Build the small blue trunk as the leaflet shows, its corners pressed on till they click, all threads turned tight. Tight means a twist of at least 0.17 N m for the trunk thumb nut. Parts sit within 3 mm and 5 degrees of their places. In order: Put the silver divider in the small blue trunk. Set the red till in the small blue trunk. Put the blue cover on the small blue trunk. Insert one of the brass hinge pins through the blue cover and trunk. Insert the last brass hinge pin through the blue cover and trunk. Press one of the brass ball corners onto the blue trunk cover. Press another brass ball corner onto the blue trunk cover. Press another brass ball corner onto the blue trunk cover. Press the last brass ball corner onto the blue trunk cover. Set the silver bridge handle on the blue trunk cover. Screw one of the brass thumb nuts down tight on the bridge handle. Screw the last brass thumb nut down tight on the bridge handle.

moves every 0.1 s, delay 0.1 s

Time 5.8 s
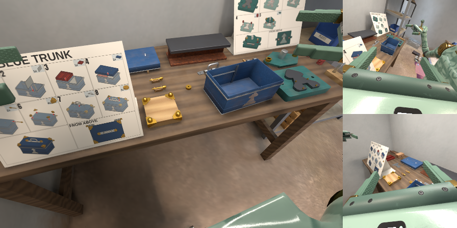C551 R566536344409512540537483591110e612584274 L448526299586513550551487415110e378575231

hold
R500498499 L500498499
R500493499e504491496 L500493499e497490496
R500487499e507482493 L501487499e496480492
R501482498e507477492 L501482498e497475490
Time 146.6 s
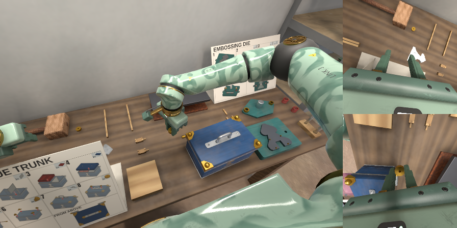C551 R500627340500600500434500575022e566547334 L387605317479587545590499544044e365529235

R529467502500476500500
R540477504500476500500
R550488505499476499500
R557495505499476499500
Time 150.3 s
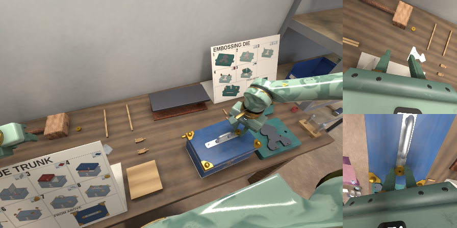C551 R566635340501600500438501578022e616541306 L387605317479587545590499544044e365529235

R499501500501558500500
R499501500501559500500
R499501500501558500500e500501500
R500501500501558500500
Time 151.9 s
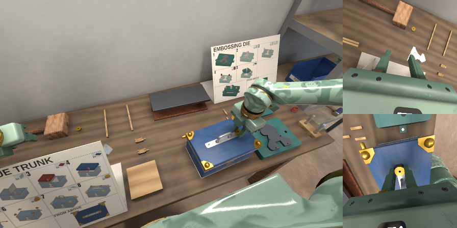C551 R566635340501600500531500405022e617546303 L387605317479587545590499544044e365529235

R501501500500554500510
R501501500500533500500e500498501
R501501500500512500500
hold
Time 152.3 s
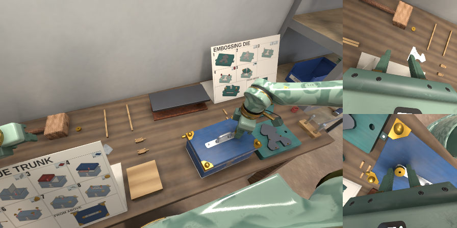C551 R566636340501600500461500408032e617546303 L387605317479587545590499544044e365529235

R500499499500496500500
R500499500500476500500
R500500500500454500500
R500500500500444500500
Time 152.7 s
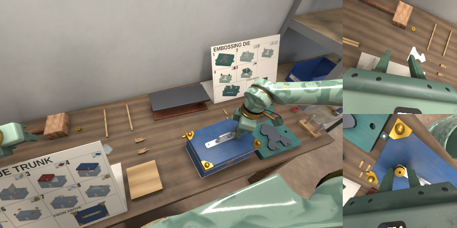C551 R566635340501600500473500404032e617546303 L387604317479587545590499544044e365529235

R500500499500443500500
R500499499500443500500
R500499500500442500500
R500500500500443500500
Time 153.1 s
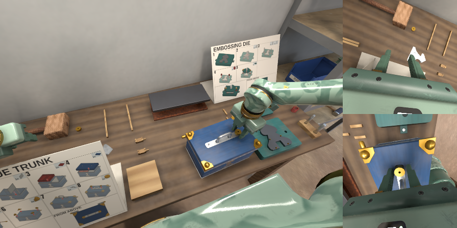C551 R566635340500600500554500416032e617545304 L387604317479587545590499544044e365529235

R500500500500443500500e498496503
R500499500500443500500
R500499500500443500500
R500500499500442500500
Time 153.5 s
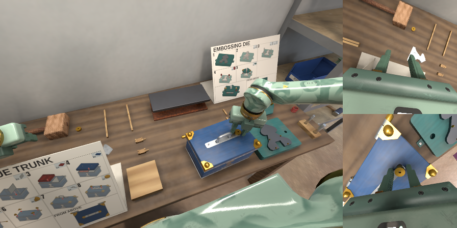C551 R566636340501600500599499486032e617544305 L387605318479587545590499544044e365529235

R500500500500442500500
R500500500500442500500
R500500500500443500500
R500499499500443500500e498496503
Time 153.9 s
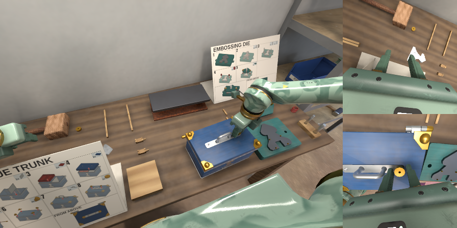C551 R566636340501600500574500567032e616544305 L387605318479587545590499544044e365529235

R500499500500442500500
R500499500500442500500
R500500499500443499500
R500500500500443499500
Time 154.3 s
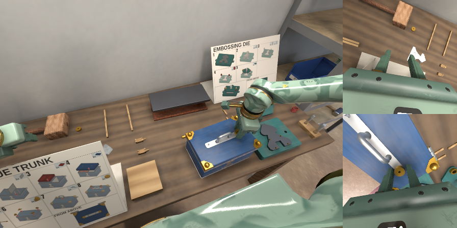C551 R566636340500600500497500600032e616542306 L387605318479587545590499544044e365529235

R500500500499443500500
R500500500499442500500e499494503
R500499500500443500500
R500499500500443500500
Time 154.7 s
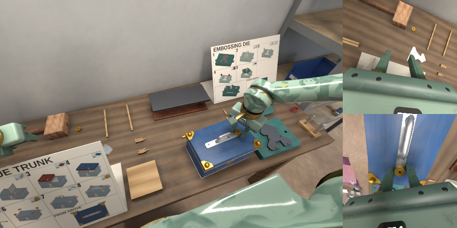C551 R566636340501600500422501563032e615541307 L387605317479587545590499544044e365529235

R501500499499442499500
R500500500500443499500
R500500499500446500468
R500499500500467500500
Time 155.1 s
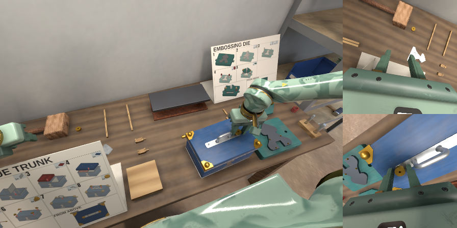C551 R566635340501600500402501482032e615540307 L387604317479587545590499544044e365529235

R500499500500488500500
hold
hold
hold
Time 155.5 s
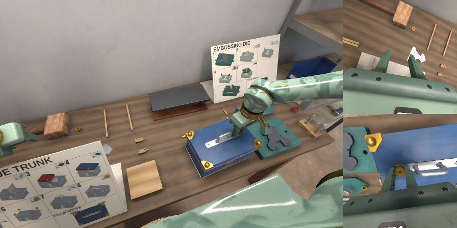C551 R566635340501600500411501453023e615539307 L387604317479587545590499544044e365529235

R500499500500524500500e499499501
R500499500500549500500
R500499499500558500500
R500499499500557500500
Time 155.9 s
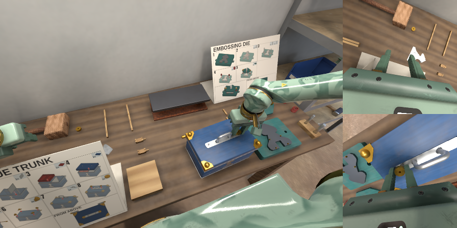C551 R566636340501600500400501498023e615540308 L387605317479587545590499544044e365529235

R500499499500558500500
R500499500501558500500
R500499500501558500500
R500499500501558501500e501499499
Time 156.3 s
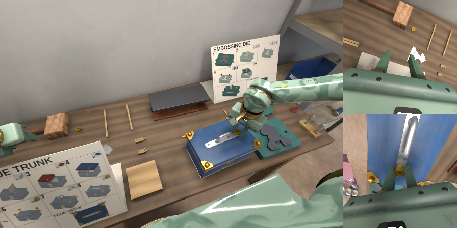C551 R566636340501600500434501575023e615541306 L387605317479587545590499544044e365529235

R500499500501558501500
R500500500501558500500
R500500500501558500500
R500500500501558500500
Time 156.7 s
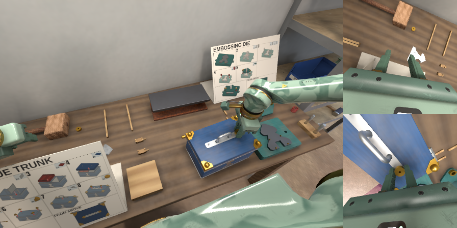C551 R566636340501600500515500599023e616542306 L387605318479587545590499544044e365529235

R500500500501558500500
R500500500501558500500
R500500500501558500500
R500500500500558500500
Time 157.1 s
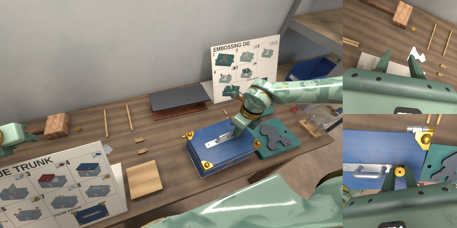C551 R566636340501600500585500552023e616544305 L387605318479587545590499544044e365529235

R500500500500558500500e500501500
R500500500500558500500
R500500500501559500500
R500500500501558500500
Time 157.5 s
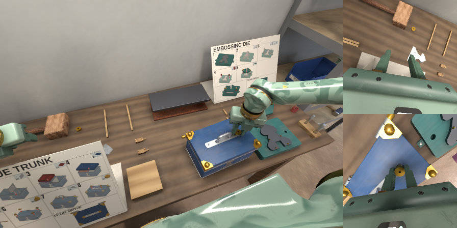C551 R566636340501600500595499468023e617545305 L387605318479587545590499544044e365529235

R501500500500558500500
R501500500500558500500
R501500500500558500500e500500500
R500500500501558500500
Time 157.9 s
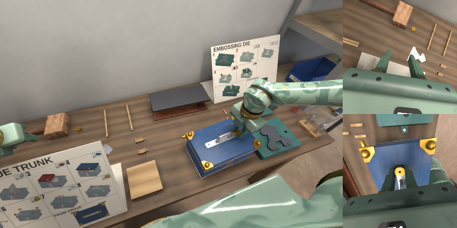C551 R566636340501600500537499407023e617546304 L387605318479587545590499544044e365529235

R500500500501559500500
R500500500500555500510
R500500499500534500509
R500500499
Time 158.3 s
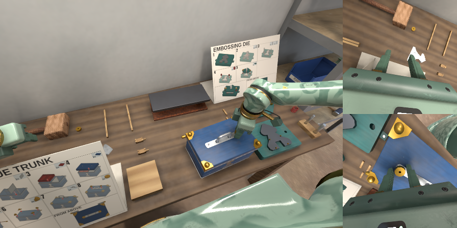C551 R566636340501600500458500409033e617547303 L387605317479587545590499544044e365529235

hold
R500499500500496500500
R500499500500476500500
R500500500500454500500
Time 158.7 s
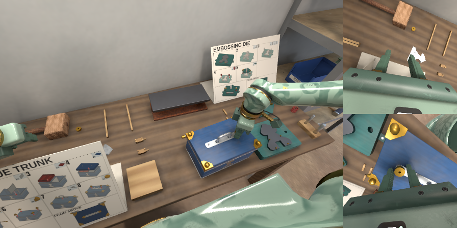C551 R566636340501600500460500408032e617547303 L387605318479587545590499544044e365529235

R500500500500444500500
R500500499500442500500e499495503
R500500499500442500500
R500499500500442500500
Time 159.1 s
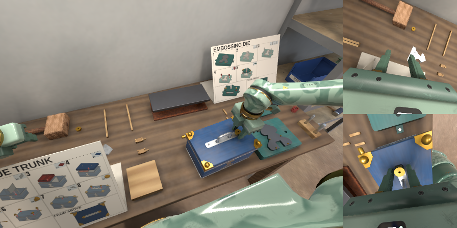C551 R566636340501600500541500409032e617546304 L387604317479587545590499544044e365529235

R501499500499442500500
R501500500499442500500
R500500500500442500500
R500499500500442500500
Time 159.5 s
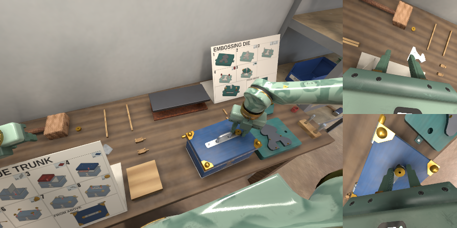C551 R566636340501600500596499472032e617545304 L387604317479587545590499544044e365529235

R500499499500442500500e499496502
R500500499500442500500
R500500500500442500500
R500500500500442500500
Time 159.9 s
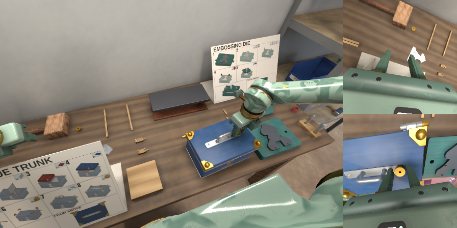C551 R566636340501600500583500556032e616544305 L387604317479587545590499544044e365529235

R500499500500442500500
R500499500500443500500e498495503
R500500500500443500500
R500500500500442500500
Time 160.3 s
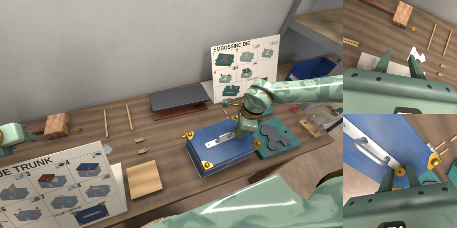C551 R566636340501600500511500599032e616543306 L387605318479587545590499544044e365529235

R500500499499442499500
R500499500500442499500
R500499500500442500500
R500499499499442500500
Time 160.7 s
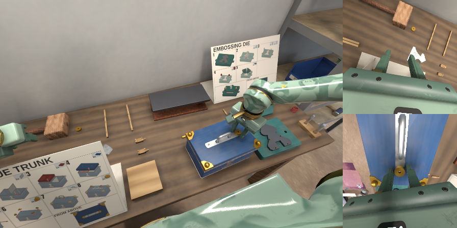C551 R566636340501600500431500572032e615542306 L387605317479587545590499544044e365529235

R500500499499442500500e497496504
R500500500500443500500
R500499500500443500500
R500499500500446500468
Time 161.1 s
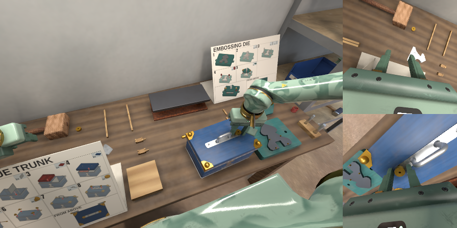C551 R566636340500600500400501494032e615540307 L387605317479587545590499544044e365529235

R500500500500466500500
R500500500
R500500500500498499500
hold
